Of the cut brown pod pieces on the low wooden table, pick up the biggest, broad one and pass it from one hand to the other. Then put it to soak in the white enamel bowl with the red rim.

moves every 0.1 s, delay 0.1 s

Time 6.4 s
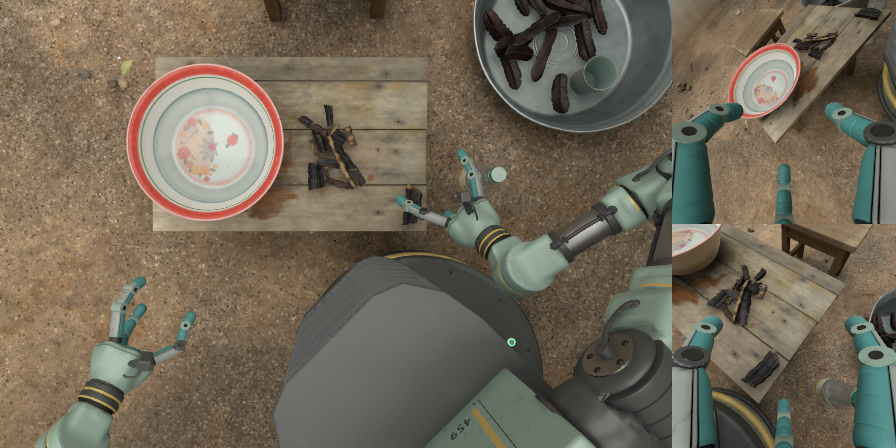C591 R544743266458571557591535524142t500418647i571541647m429541647e626677266 L422713211528562573592504461103t500560647i551470646m448470646e423669100

R489519516
R494521508
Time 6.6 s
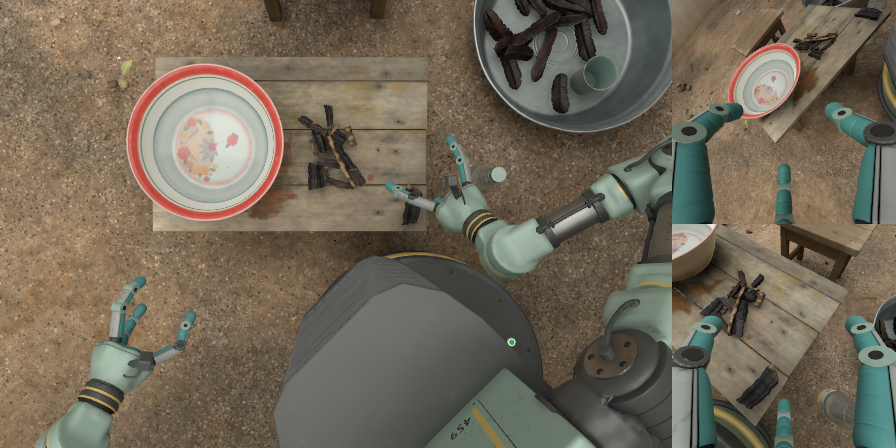C591 R542745269458571557591535523142t500418647i571541647m429541647e624678266 L422713211528562573592504461103t500559647i551470646m448470646e423669100

R496521503
R494519501
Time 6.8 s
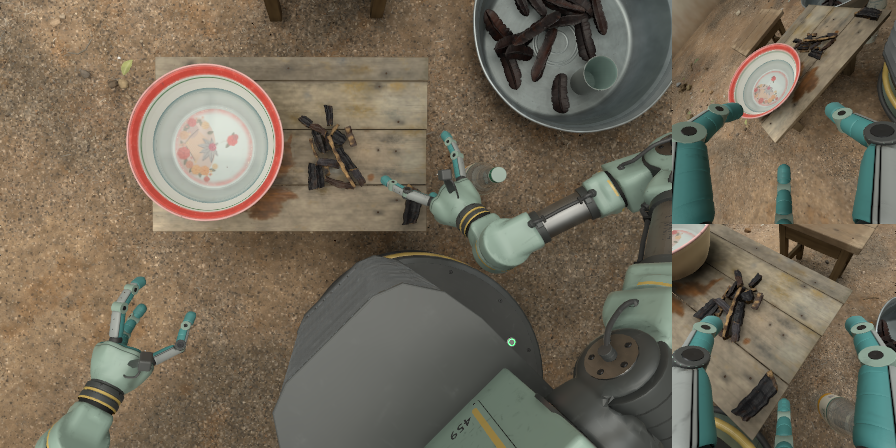C591 R541750271458571557591535523142t500418647i571541647m429541647e623680265 L422713211528562573592504461103t500560647i551470646m448470646e423669100

R488512503
R482505505
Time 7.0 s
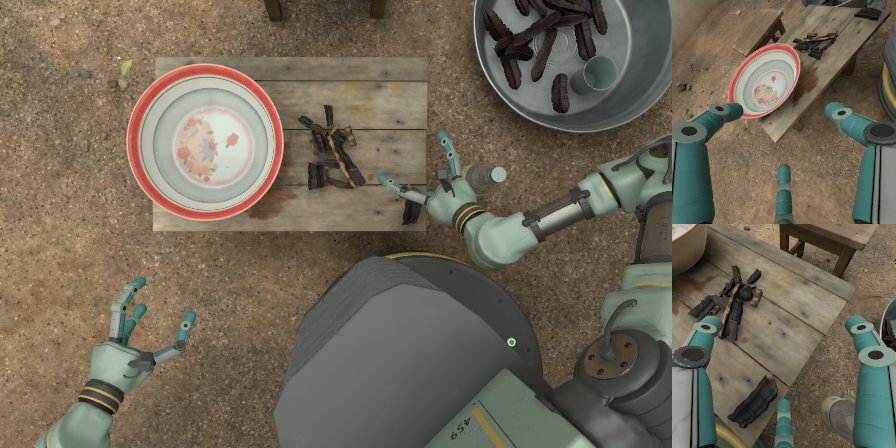C591 R540753271458571557591535523142t500418647i571541647m429541647e622682265 L422713211528562573592504461103t500560647i551470646m448470646e423669100

R477500506
R476499506
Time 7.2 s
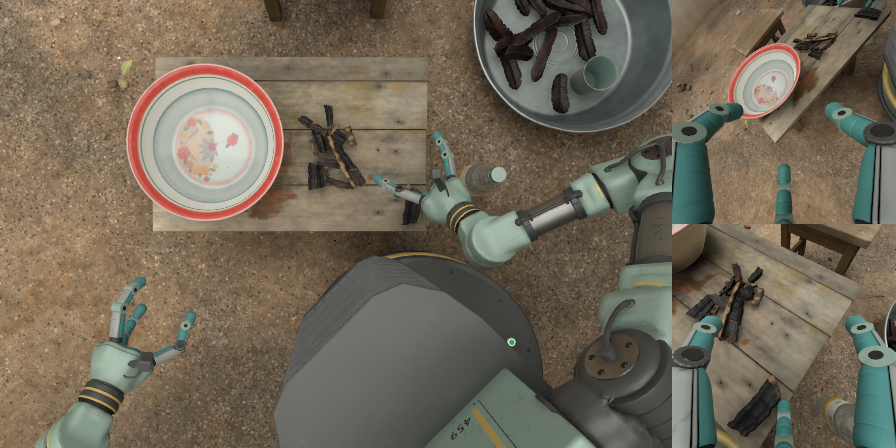C591 R537753272458571557591535523142t500418647i571541647m429541647e619684265 L422713211528562573592504461103t500560647i551470646m448470646e423669100

R476499503
R479498501
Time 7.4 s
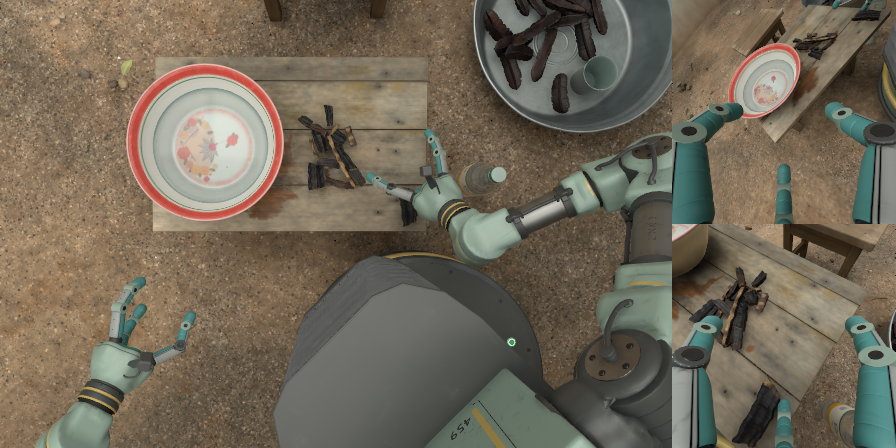C591 R533753273458571557591535523142t500418647i571541647m429541647e616685265 L422713211528562573592504461103t500560647i551470646m448470646e423669100

R488491499
R496483500t500504500i497498500m503498500
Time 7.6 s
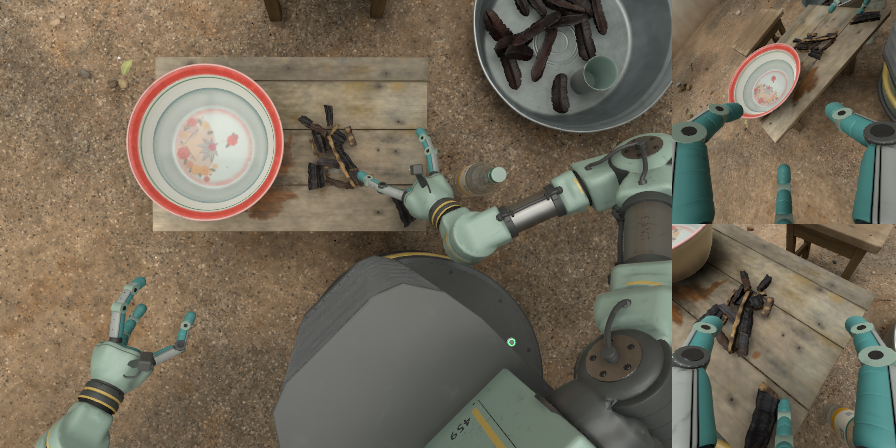C591 R529753273458571557591535523142t500418647i571541647m429541647e614687266 L422713211528562573592504461103t500559647i551470646m448470646e423669100

R500472500t500512500i490494500m510494500
R500466500i490494500m510494500e501486512
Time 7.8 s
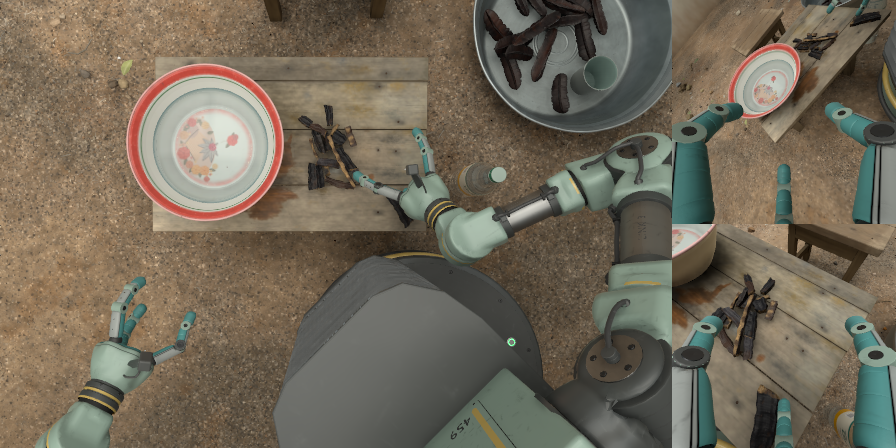C591 R529750273458571557591535523142t500420647i569540647m431540647e614685267 L422713211528562573592504461103t500560647i551470646m448470646e423669100

R499465499t500510500i491495500m509495500
R498470499t500507500i491495500m509495500
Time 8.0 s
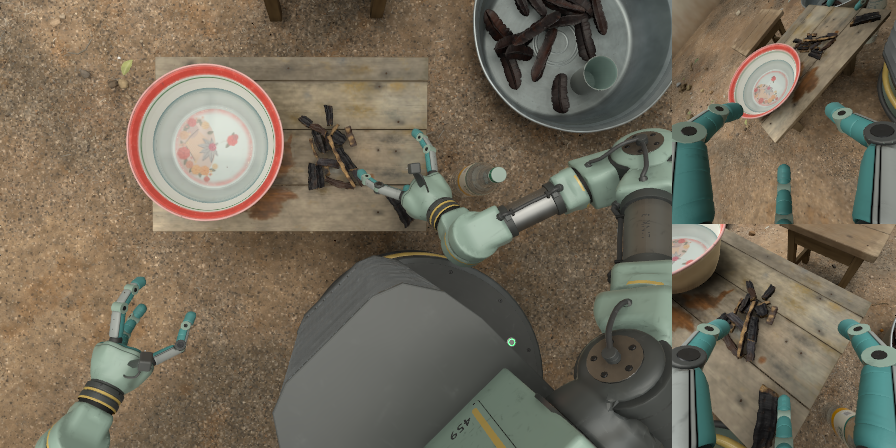C591 R528744273458571557591535523125t500429647i561535647m439535647e614683269 L422713211528562573592504461103t500560647i551470646m448470646e423669100

R498481499t500506500i491495500m509494500
R499490500t500505500i492495500m508495500
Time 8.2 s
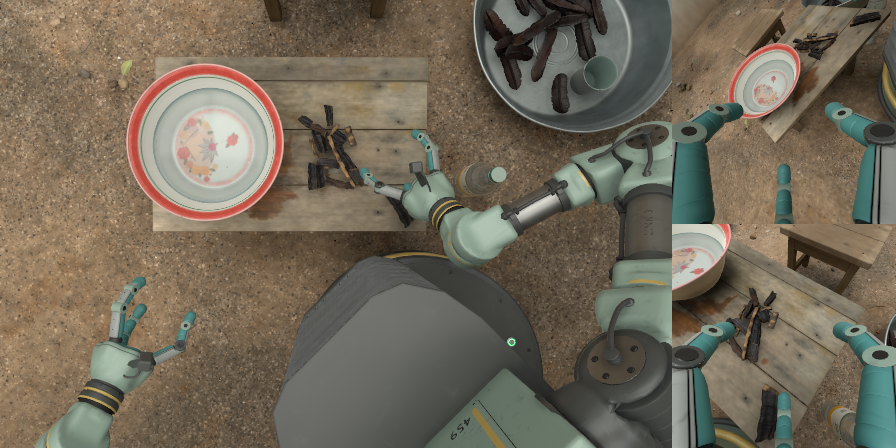C591 R528739272458571557591535523115t500434647i557533647m444533647e614682270 L422713211528562573592504461103t500560647i551470646m448470646e423669100

Rt500506500i497498500m503498500
Rt500501500
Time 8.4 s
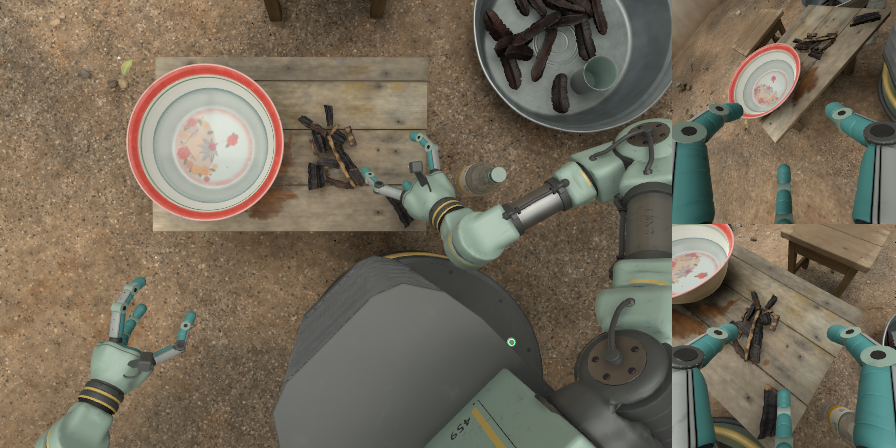C591 R528738272458571557591535523105t500437647i552530647m448530647e614682270 L422713211528562573592504461103t500559647i551470646m448470646e423669100

Rt500504501i489494500m511494500
Rt500499500i499499500m501499500
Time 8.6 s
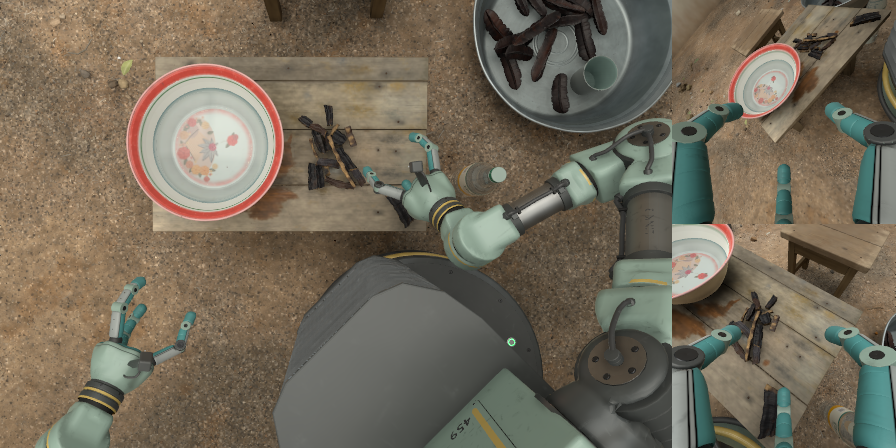C591 R528738273458571557591535523104t500439647i551530647m449530647e614682270 L422713211528562573592504461103t500560647i551470646m448470646e423669100

Rt500503500i497498500m503498500
Rt500502499i504503499m496503499
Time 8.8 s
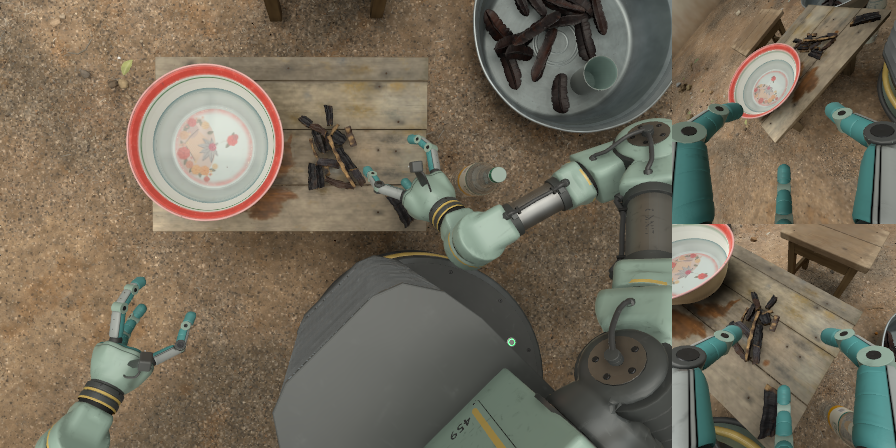C591 R528738273458571557591535523096t500439647i547527647m453527647e614682270 L422713211528562573592504461103t500560647i551470646m448470646e423669100

R501498500
hold
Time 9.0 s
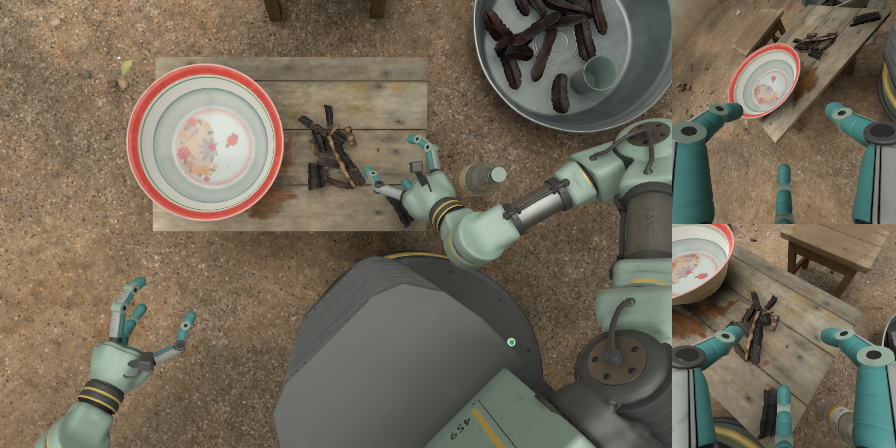C591 R528738273458571557591535523097t500441647i548528647m452528647e614682270 L422713211528562573592504461103t500560647i551470646m448470646e423669100

hold
hold
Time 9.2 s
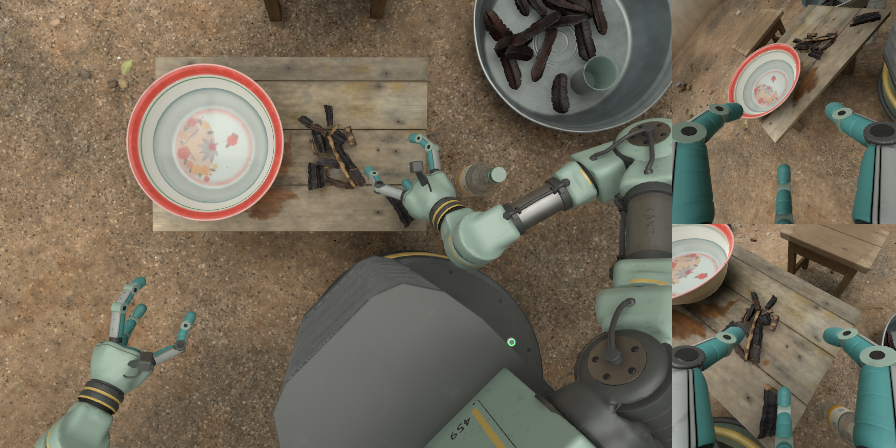C591 R528738273458571557591535523100t500442647i550529646m450529646e614682270 L422713211528562573592504461103t500559647i551470646m448470646e423669100

R502500495502496497500t500506500i496497500m504497500 Lt500493500i496503500m504503500
R504501491504491494500t500513500i489493500m511493500 Lt500485500i489507500m511506500
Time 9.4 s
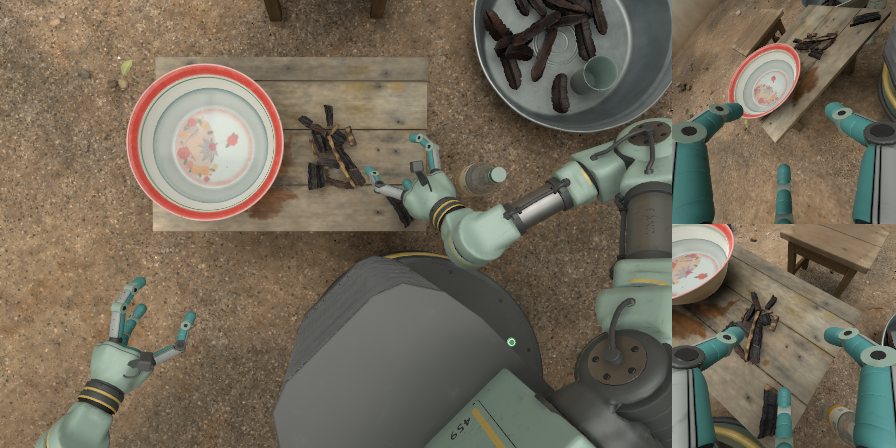C591 R528738272458571557591535524098t500443647i550529646m451529646e614682270 L422713211528562573592504461101t500558647i551471646m449471646e423669100

R508504484506485490500 Lm511506500
R511505479508480487500t500508500i489494500m511494500 Lt500492500i489506500m511506500
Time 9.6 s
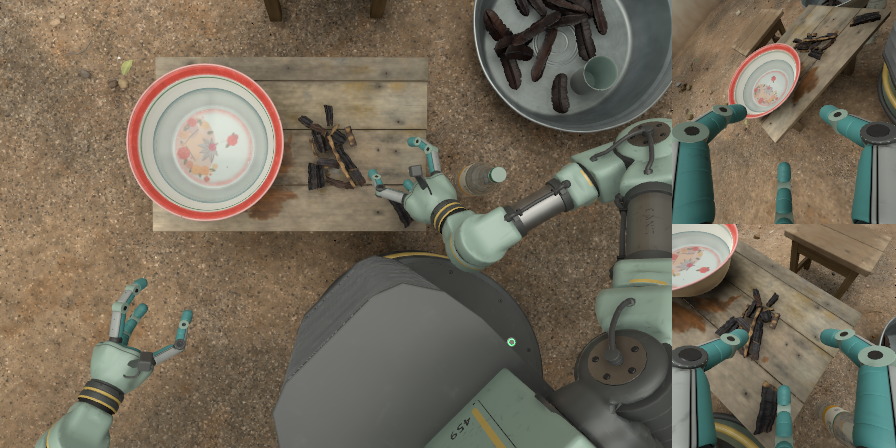C591 R529739270457571556590529532080t500452647i542524646m458524646e614681270 L422713211528562573592504461082t500547647i543475646m456475646e423669100

R512507475510476484500t500504500i496498500m504497500 Lt500496500i489506500m511506500
R513507474511474483500t500504500i496498500m504498500 Lt500496500i496502500m509505500
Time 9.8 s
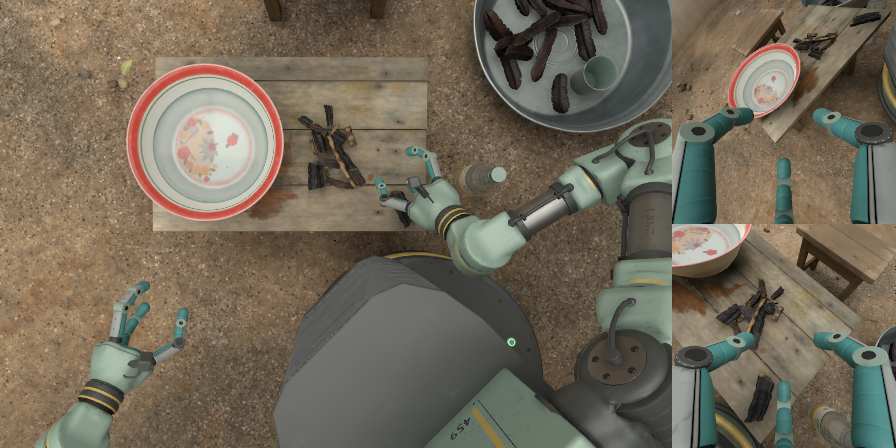C591 R531740266456572554587519545072t500455647i538522646m462522646e615681269 L422713211528562573592504461073t500545647i538478646m462478646e423669100

R513508474511473482500t500501500i499499500m501499500 Lt500496500i496502500m504502500
R513508474511474482500t500506499i491495499m509495499 Lt500495500i497502500m503502500
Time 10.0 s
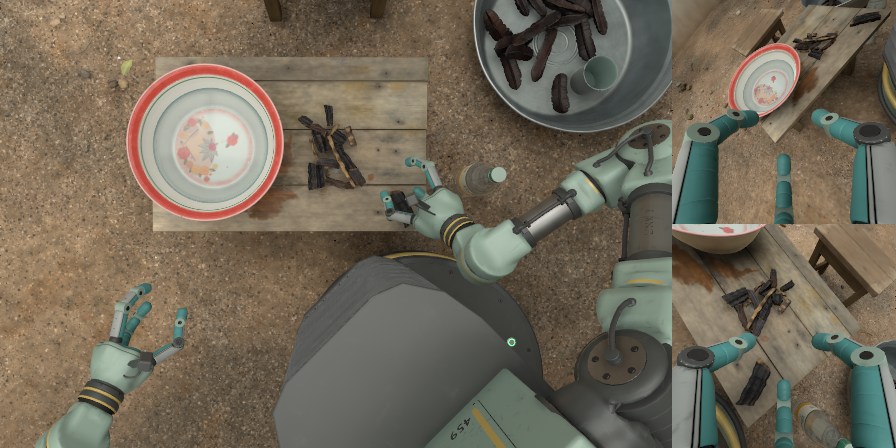C591 R534742261455573552578504562069t500457647i537521646m463521646e616681269 L422713211528562573592504461065t500542647i535480646m466480646e423669100

R513507474511474482500t500502500i498499500m501499500 Lt500495500
R513507473511474482500t500506499i493496499m507496499 Lt500495499i493504499m507504499
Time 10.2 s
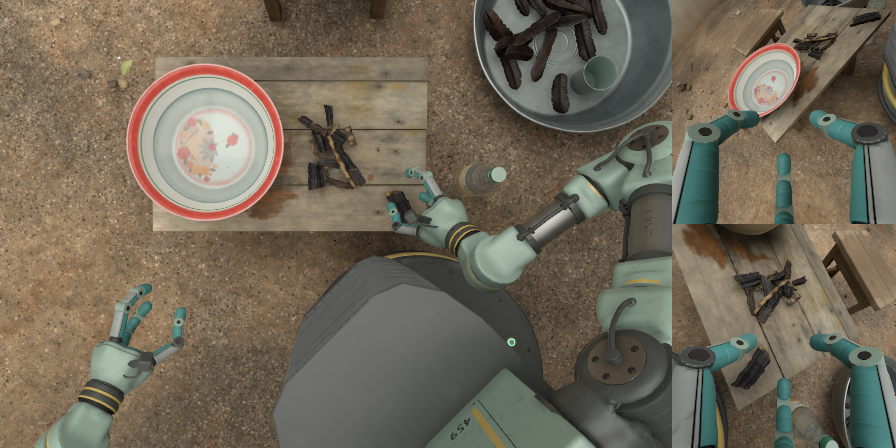C591 R535743257456574550571495571061t500460646i533519646m467519646e616682269 L422713211528562573592504461061t500539647i533481646m467481646e423669100

R513507474511474483500t500499501i503501501m497502501 Lt500498500i499501500m501500500
R512507475511475484500t500499500
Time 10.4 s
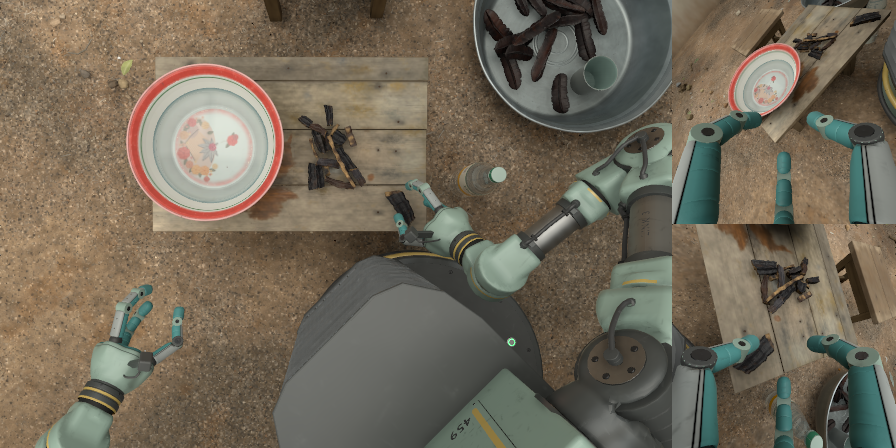C591 R538745252456576548554480582061t500460646i533519646m467519646e616683268 L422713211528562573592504461056t500537646i531483646m470482646e423669100

R510505480509479486500
R507504484506484489500
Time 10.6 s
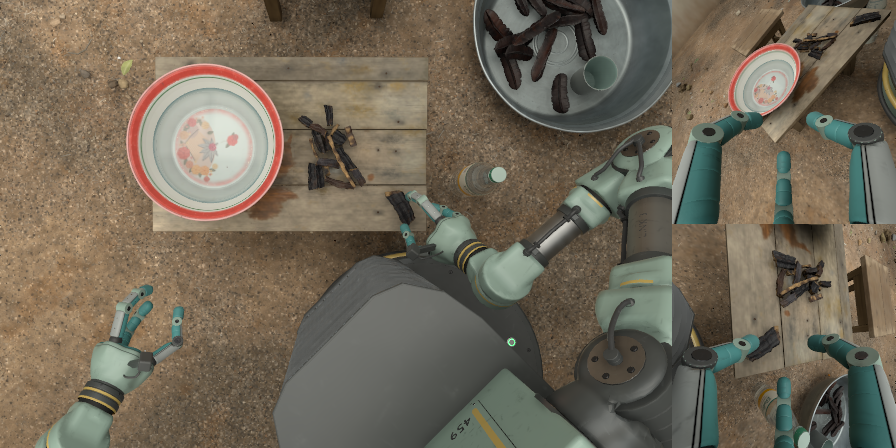C591 R539746249456577547545473585065t500459646i535520647m465520647e615684267 L422713211528562573592504461058t500537647i532482646m469481646e423669100

R504502491504491494500
hold
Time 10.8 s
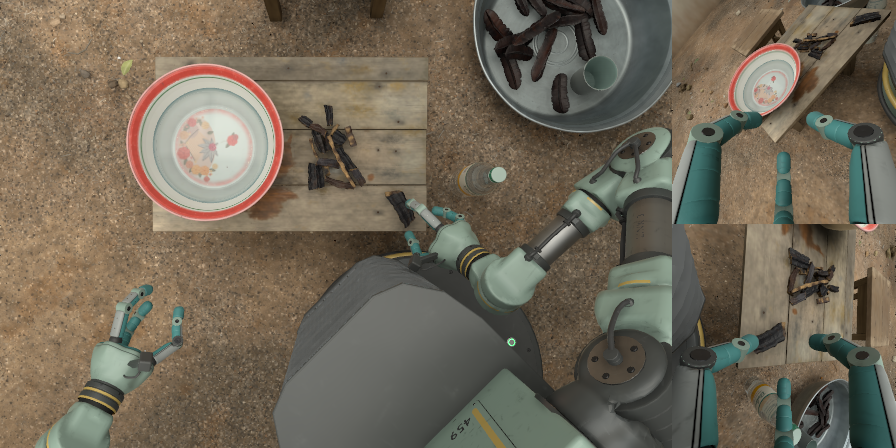C591 R540746247457578546537469588065t500459646i535520647m464521647e615684267 L422713211528562573592504461058t500538647i532482646m468481646e423669100

hold
R501499499500500500500
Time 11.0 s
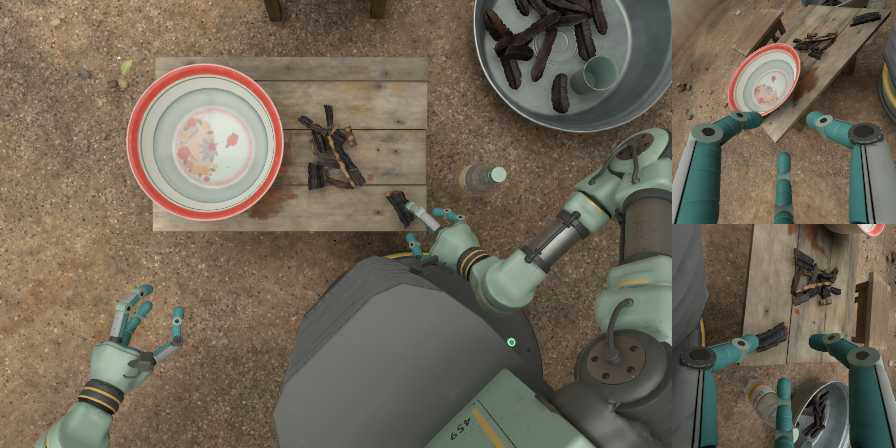C591 R540746247456577546536468588066t500459646i536520647m464521647e615685267 L422713211528562573592504461058t500538647i532482646m468481646e423669100

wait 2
R500499500
R499500501t500504501i496498500m504498500
R496506504500502500500
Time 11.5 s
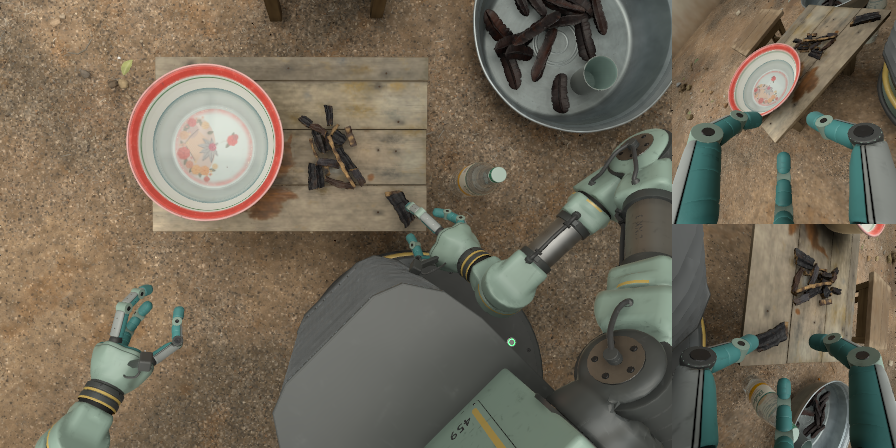C591 R540746247457578546536468588066t500459646i535520647m464521647e615685267 L422713211528562573592504461058t500538647i532482646m468481646e423669100

R492513509500503500500t500501500i498500500m501499500
R487522514500505500500t500505498i493497498m507496498e484508502
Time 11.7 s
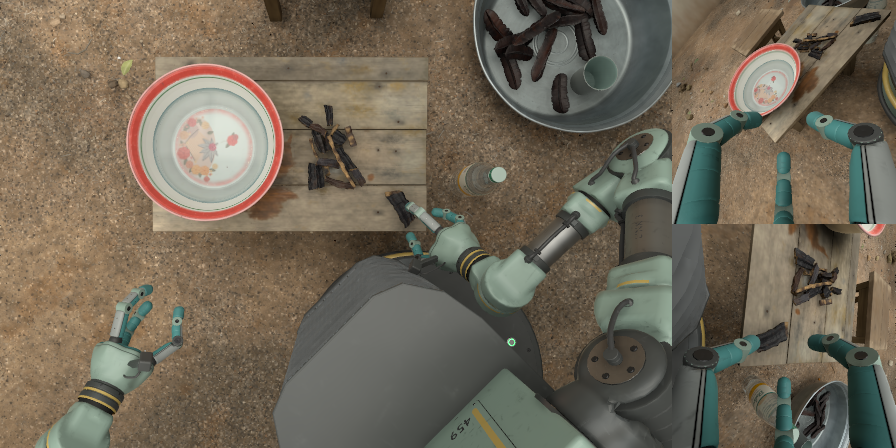C591 R539748248457578546537468587059t500462647i533519647m467519647e614685267 L422713211528562573592504461058t500538647i532482646m468481646e423669100

R485528517500506500500t500502500i499499500m502499500e481509502
R486528515500505500500
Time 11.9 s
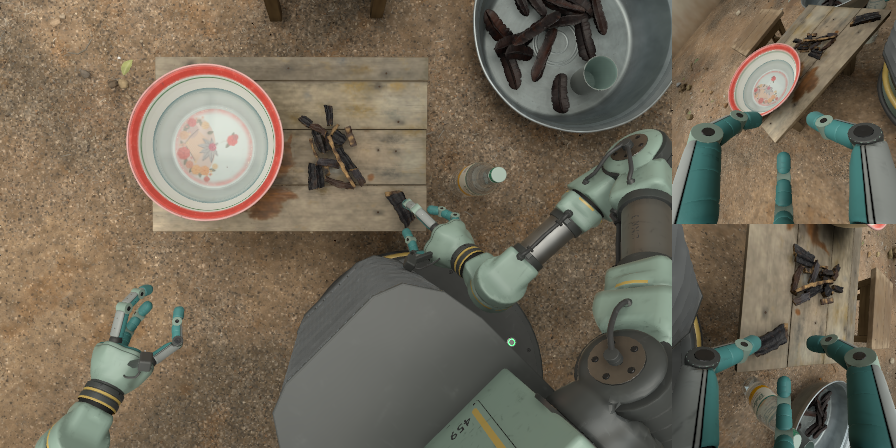C591 R537752250458577548539468586055t500464646i530518646m469518646e611687267 L422713211528562573592504461058t500538647i532482646m468481646e423669100

R489524511500504500500
R493520507
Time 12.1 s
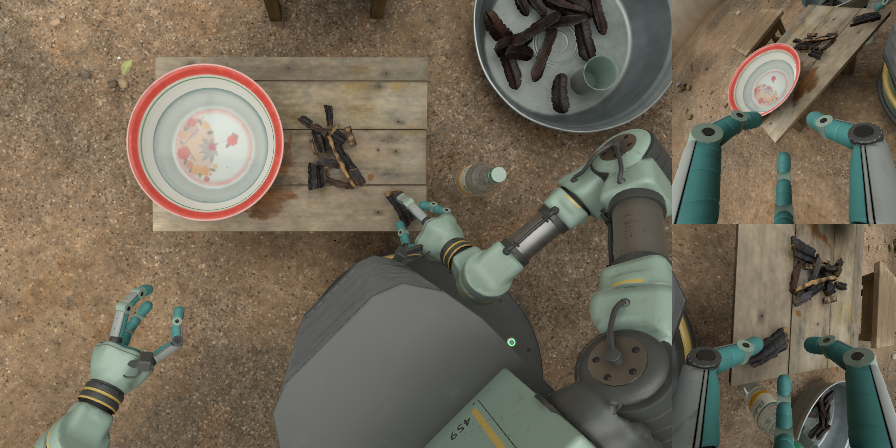C591 R535757252460578549542468585055t500464647i531517647m469518647e608689267 L422713211528562573592504461058t500538647i532482646m468481646e423669100

R496518505
R498516503
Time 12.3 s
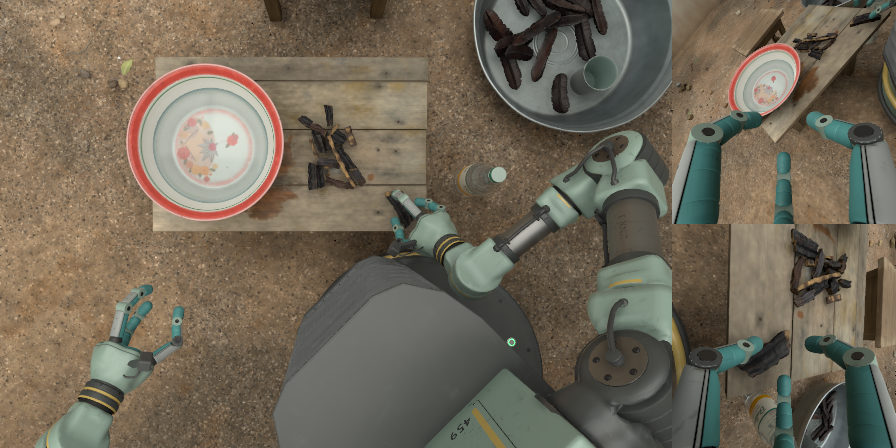C591 R534761254461578549543468584055t500464647i531517647m469518647e607690266 L422713211528562573592504461058t500538647i532482646m468481646e423669100

R499514502t500505500i496498500m504497500
R500510500t500513500i489494500m511494500
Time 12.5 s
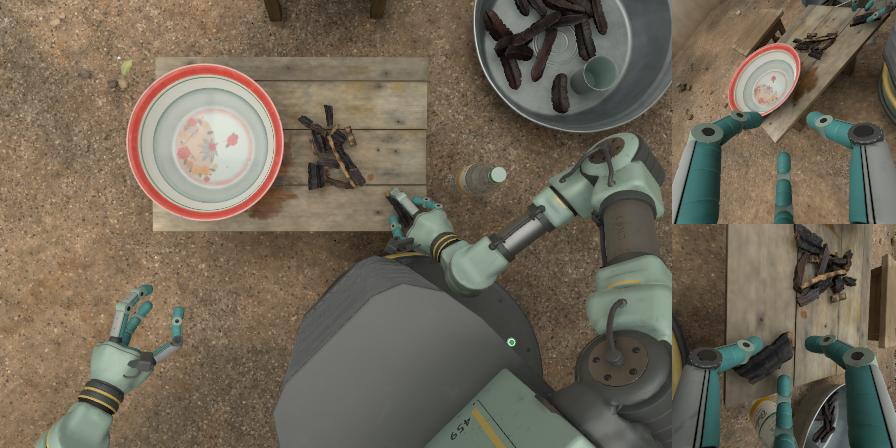C591 R533763254461578549543468584055t500464647i531517647m469518647e607691266 L422713211528562573592504461058t500538647i532482646m468481646e423669100

Rt500513500i489494500m511494500
R501502499i489494500m510494500
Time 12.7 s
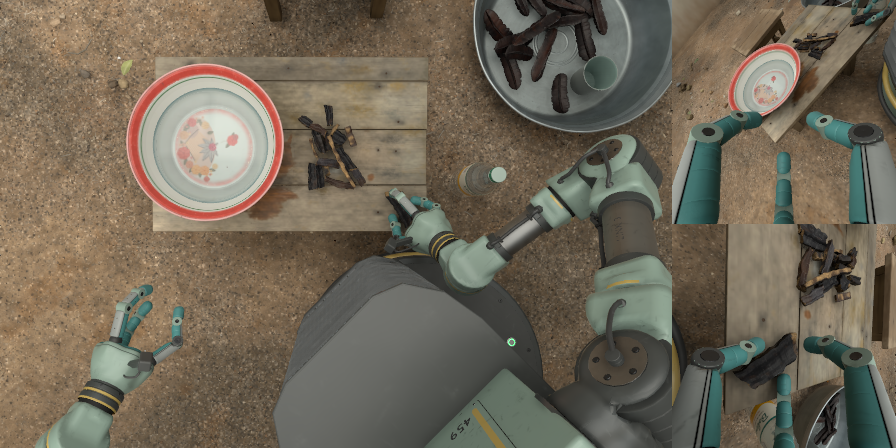C591 R533765254461578549543468584038t500474647i524513647m476515647e607691265 L422713211528562573592504461058t500538647i532482646m468481646e423669100

R501501499t500503498i497499498m504497498
R502502498t500505496i495498496m507493495
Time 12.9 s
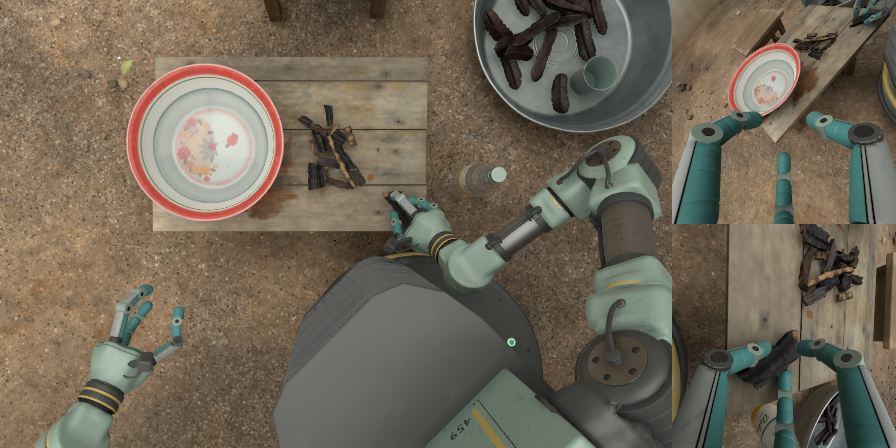C591 R533765254460577549543468584033t500475647i519511647m478515648e607691265 L422713211528562573592504461058t500538647i532482646m468481646e423669100

R502502498t500507496i494497496m509491494
hold
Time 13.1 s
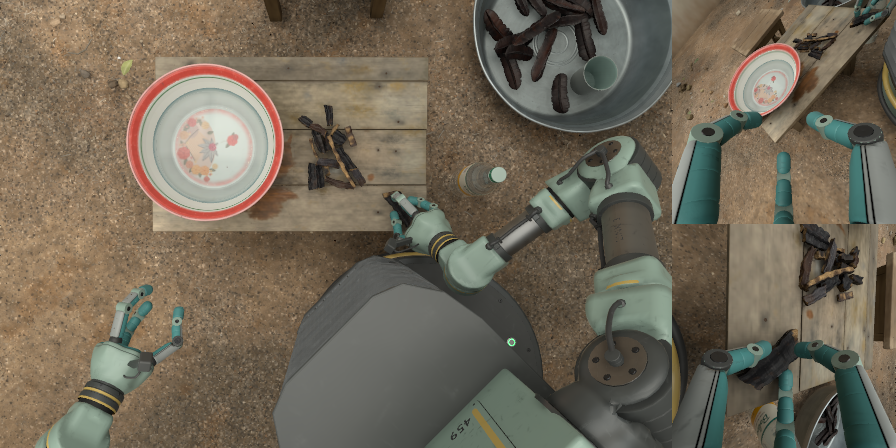C591 R533766254461578549543468584031t500476646i518511644m479515647e607691265 L422713211528562573592504461058t500538647i532482646m468481646e423669100

Rt500508498i495497498m509489495
hold
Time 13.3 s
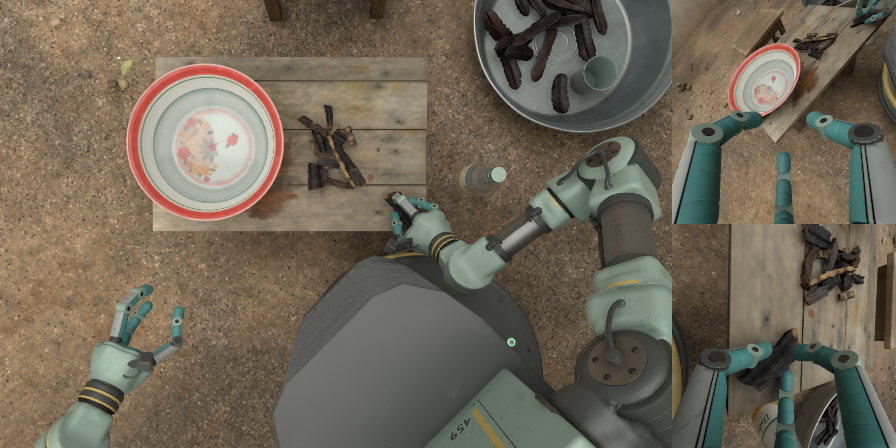C591 R534766254460577549543468584028t500476645i514509643m479516646e607691265 L422713211528562573592504461058t500538647i532482646m468481646e423669100

hold
hold
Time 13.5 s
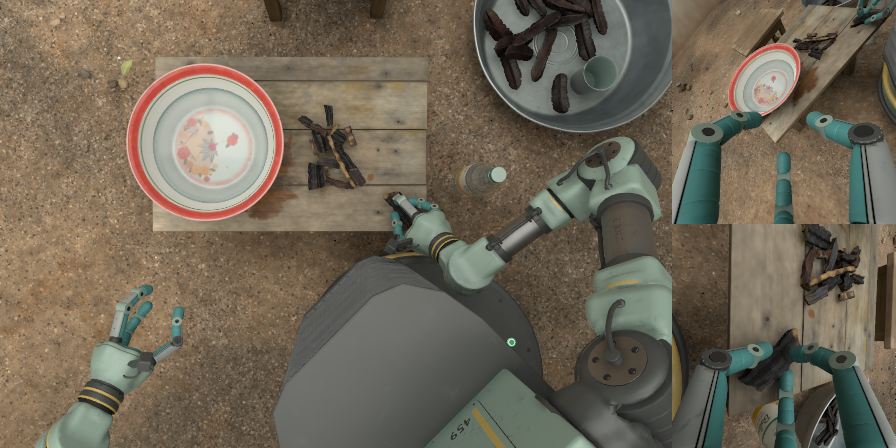C591 R534766254460578549543468584026t500477646i512507642m479516646e607691265 L422713211528562573592504461058t500538647i532482646m468481646e423669100

R501495500 L501492504502498497500t500496500i497501500m503502500
R502489499m508488495 L502484509505496493500t500495500i496502500
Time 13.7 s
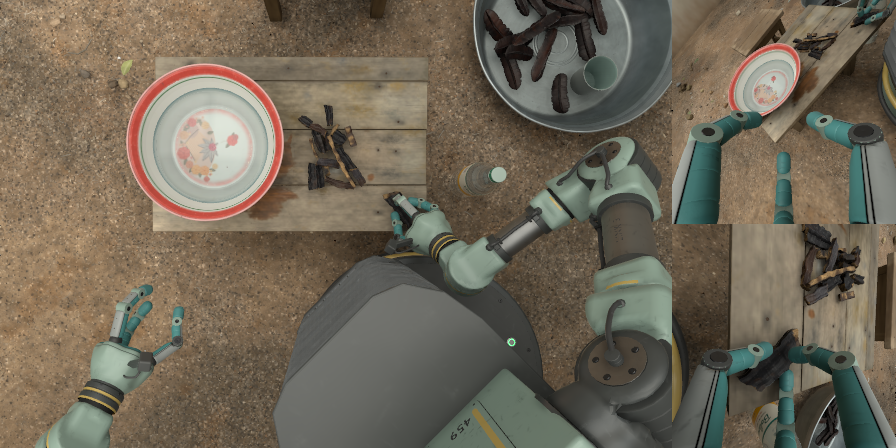C591 R534766254461578549543468584026t500476646i512507642m479516646e607691265 L422712211528562573592504461057t500537647i532482646m469481646e423669100

R503479497 L504471518509493486500t500495500m504502500
R503470496t500506498i503502502m504490497e501490509 L505461525512490480500t500494498i493504498m507504498
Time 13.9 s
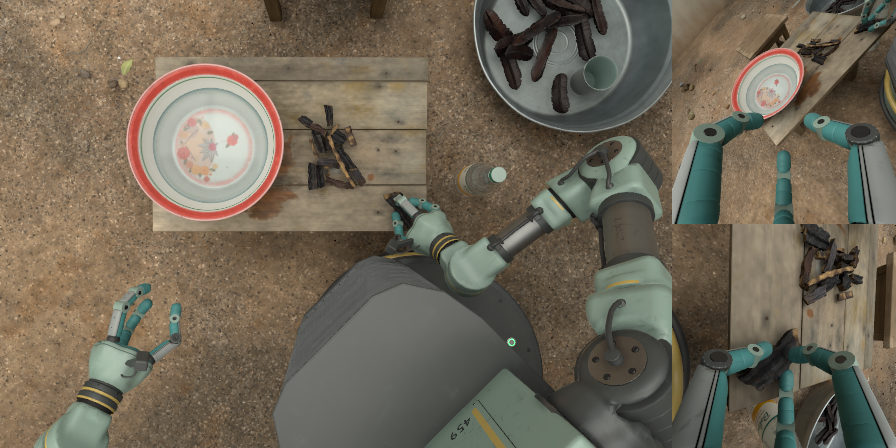C591 R534763253461578549543468585026t500476646i512507642m479515646e607691265 L422709214530557577593499464051t500533647i529483646m471483646e423670101

R499463495503494501500t500503499i506503503m501492499e500488512 L504453531514487475500t500499500i499501500m501501500
R492460494506487502500t500504499 L502450532515486473500t500495499i494503499m505503499
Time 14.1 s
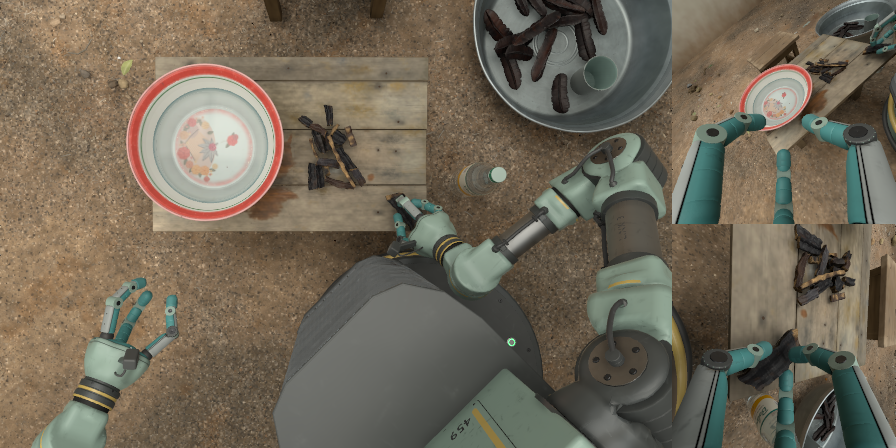C591 R534757253460577549542468585029t500476646i514509643m478515646e608688267 L423701219531546583595489471044t500530646i526485645m474485645e424672102

R483465496511479503500 L498450531515485471500t500502501i502499501m498499501
R475470498514473505500m504494498 L493451529514484471500
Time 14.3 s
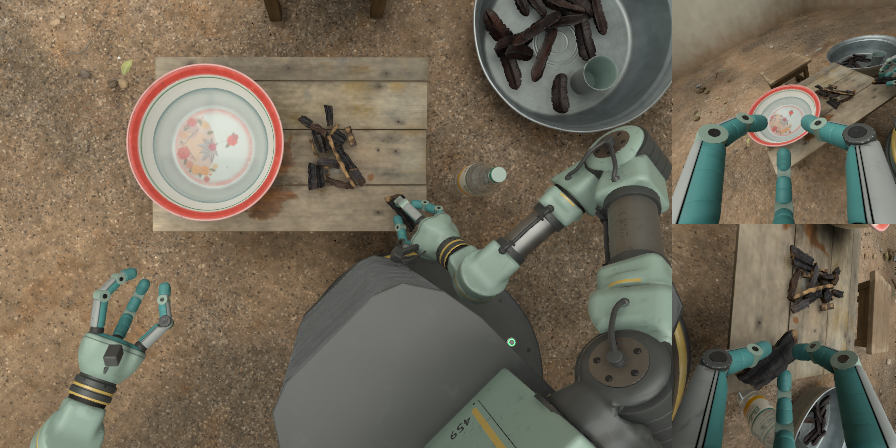C591 R532751252454574548533464587032t500475647i517510645m476513647e608687269 L423692225530534589594476477042t500529646i525486646m475485646e425675105

R470475500515470505500 L488454526512483471500
R468477501516468505500 L485457525512483471500
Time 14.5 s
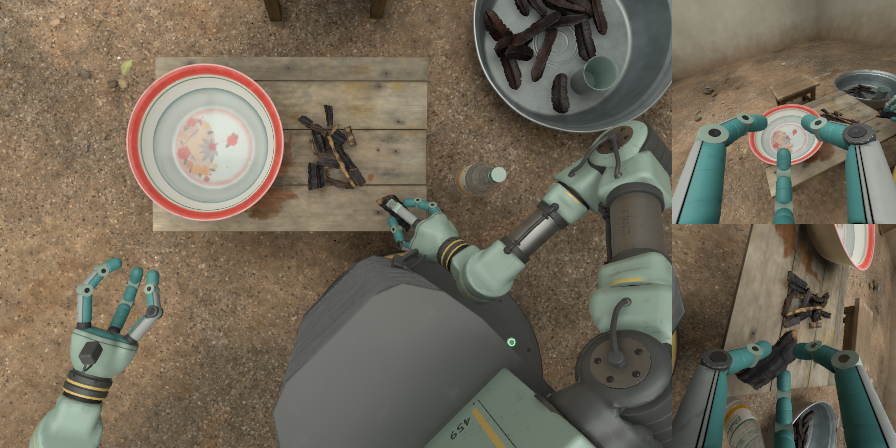C591 R527746251443569546519457588032t500475647i518510645m476513647e608685271 L421684229526522594591461484047t500532646i527485646m473484646e426677107

R468478502516468505500 L482461522511483470500
R468478502516467505500 L479467519510483470500
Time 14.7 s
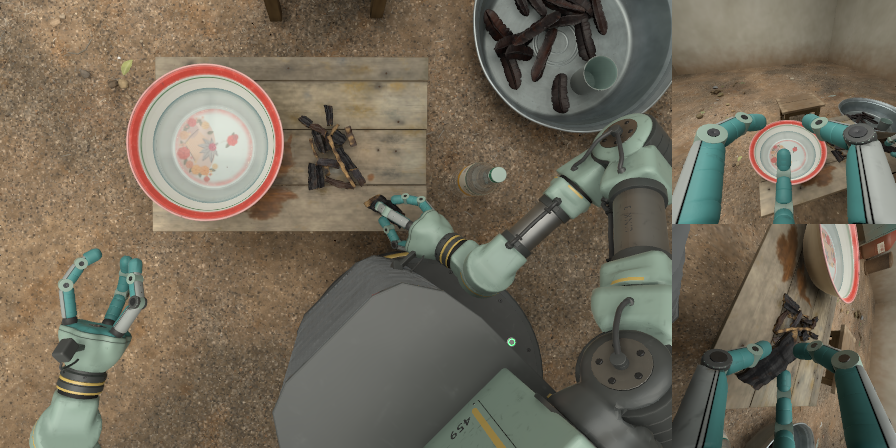C591 R519742252431561539501447585032t500475647i518510645m476513647e608682273 L417676234518510598582443491048t500532647i527484646m473484646e426679109

R468478502516467506500 L476472517508483469500
R469478502515468505500 L476477515507483470500
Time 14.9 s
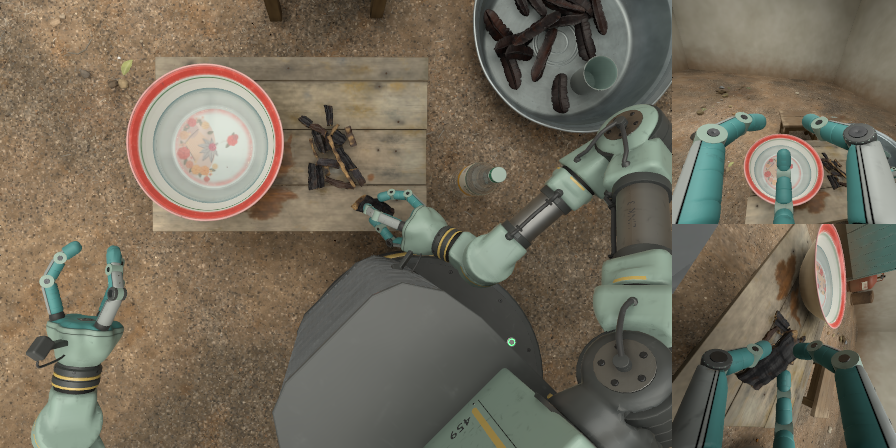C591 R515739252425557532490441580032t500475647i518510645m476513647e607678276 L414672237511504599574433494048t500532647i528484646m473484646e426680111

R474482501512474504500 L480483511505486475500e491486505
R481486501509480503500 L484489507504489481500e488480502
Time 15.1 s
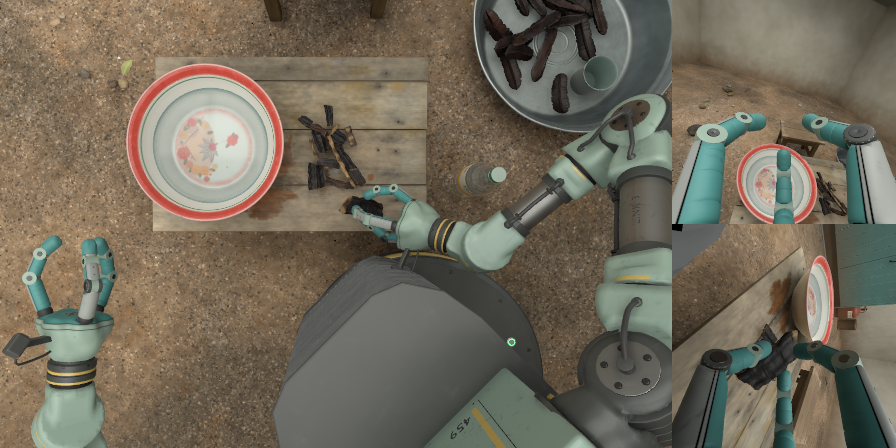C591 R510736252418553523478434572032t500475647i518510645m476513647e607674278 L409669239503500600562422498048t500532647i528484646m473484646e425679113

R485489500507485503500 L487494504502492485500e489481501
R487490501506487502500 L490496504502493486500
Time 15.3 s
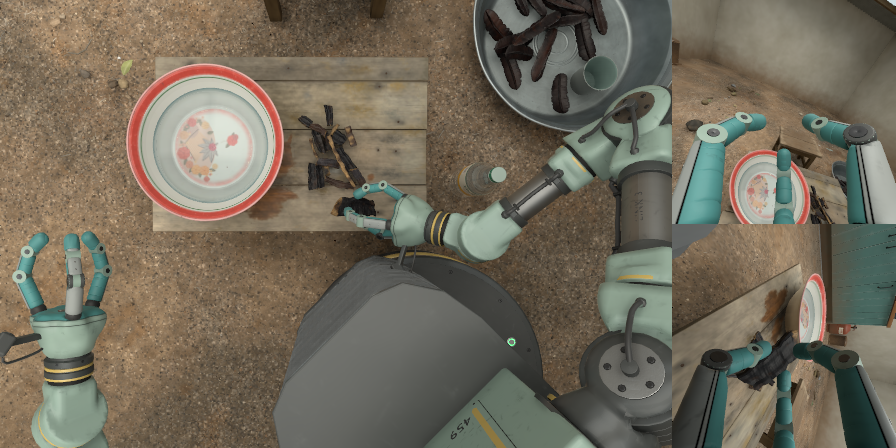C591 R506733252415550516472430566032t500475647i518510645m476513647e606672280 L406668240496498600554416500048t500532647i528484646m473484646e423675112

R487490501506488502500 L490496505502493485500
R487490501506487502500 L486499506502490480500
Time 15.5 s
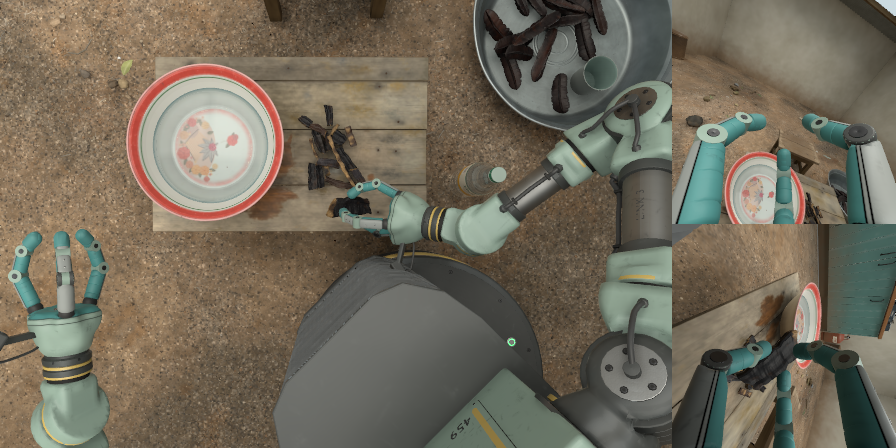C591 R505732252414549513469429563032t500475647i518510645m476513647e605670281 L405667241494497600548413501048t500532647i528484646m473484646e423676114

R488491501506488502500t500504499m506495497 L481504506501487474500
R492493501504491502500 L477509505500485469500
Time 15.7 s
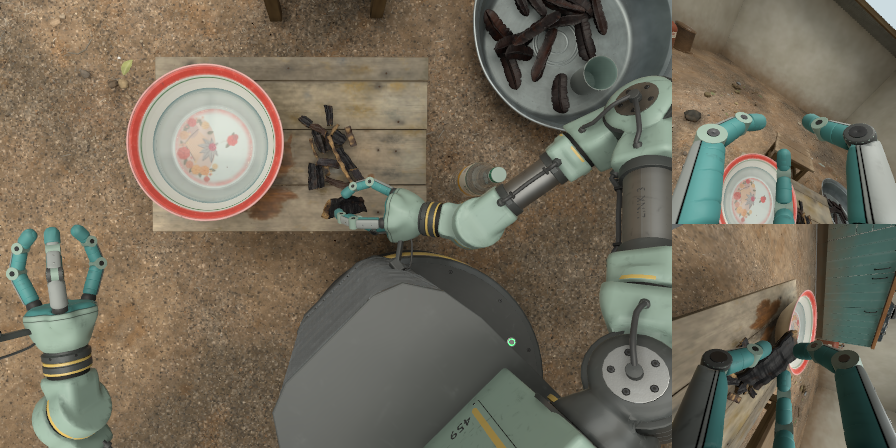C591 R502731252412548508465426558032t500475647i518510645m477514647e604669282 L402667242487498599536407502048t500532647i528484646m473484646e428684118

L476513504500484467500
L480519503499485466500
